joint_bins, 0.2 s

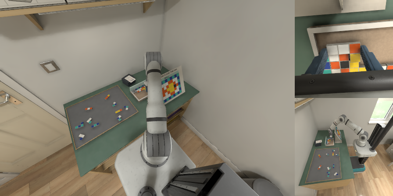R joints 34 60 81 0 39 146, 581 -350 50, -1 0 -100, -1 100 0, 65. Torso joints 561. Base. Head -36 51. Camera -14 106 827, 51 -37 -78, -58 -81 0

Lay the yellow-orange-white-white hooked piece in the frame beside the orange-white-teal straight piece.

128 130 127 128 127 128 144 128 128 128 128 128 128
